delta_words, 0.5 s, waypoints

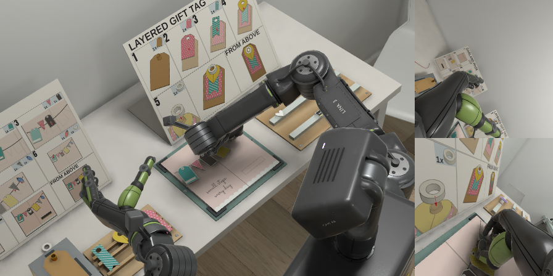R -32 1381 1185, 4 97 23, 48 -22 85, 2, tips 18 33 107, 19 57 108, 6 43 75, -10 40 66, -21 39 59. L -202 933 740, 4 -5 100, 96 -27 -5, 96, tips 15 12 123, 21 -106 124, 4 -106 125, -13 -107 122, -28 -104 102. Base. Camera 1389, -4 76 65, 100 5 0

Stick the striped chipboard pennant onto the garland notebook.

R left 2 down 1 near 3 tipaway 0 close 2t501513493i503485491m500500497r500500498l501501498 L right 0 tipaway 0 B500500500
